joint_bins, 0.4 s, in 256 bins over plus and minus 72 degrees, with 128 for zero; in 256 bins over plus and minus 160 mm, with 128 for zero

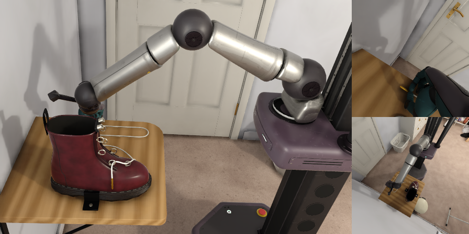R joints -2 70 -7 61 139 -51 -61, 691 -133 -5, 10 0 -99, 1 -100 0, 0, tips 18 37 105, 19 53 107, 6 43 71, -10 40 62, -21 39 56. Torso joints 652. Base. Camera 507 815 748, -10 -80 -59, -99 5 11

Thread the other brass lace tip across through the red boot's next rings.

128 125 129 129 128 127 127 0 128 129 128 128 128 128 128 128 126 128 128 127 128 128 126 128 128 128 128
